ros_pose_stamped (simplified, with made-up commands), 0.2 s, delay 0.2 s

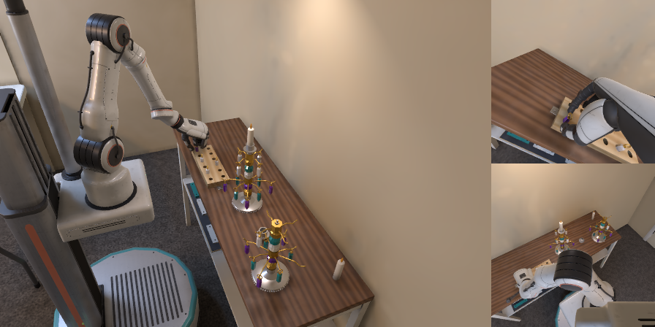R 442 328 53, 5 12 -99, 100 -2 4, 11, tips 29 42 177, 30 92 178, 8 57 91, -14 54 84, -30 54 77. Base. Camera 170 -952 945, 30 74 -60, 93 -36 3
pose: {position: {x: 0.4421, y: 0.3277, z: 0.0526}, orientation: {x: -0.711, y: -0.700, z: -0.059, w: 0.027}}
gripper: {position: 0.0108}
thumb: {thumb_x: 0.0293, thumb_y: 0.0423, thumb_z: 0.1767}
index: {index_x: 0.0296, index_y: 0.0918, index_z: 0.1779}
middle: {middle_x: 0.0081, middle_y: 0.0568, middle_z: 0.0906}
ring: {ring_x: -0.0136, ring_y: 0.0536, ring_z: 0.0837}
little: {little_x: -0.0300, little_y: 0.0540, little_z: 0.0771}
base: {forward: 0.0000, left: 0.0000, turn_left: 0.000}

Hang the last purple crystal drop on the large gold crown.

pose: {position: {x: 0.4417, y: 0.3273, z: 0.0524}, orientation: {x: -0.711, y: -0.700, z: -0.059, w: 0.027}}
gripper: {position: 0.0000}
thumb: {thumb_x: 0.0293, thumb_y: 0.0513, thumb_z: 0.1767}
index: {index_x: 0.0296, index_y: 0.0828, index_z: 0.1779}
middle: {middle_x: 0.0081, middle_y: 0.0567, middle_z: 0.0906}
ring: {ring_x: -0.0139, ring_y: 0.0535, ring_z: 0.0830}
little: {little_x: -0.0293, little_y: 0.0543, little_z: 0.0778}
base: {forward: -0.0001, left: 0.0000, turn_left: 0.000}
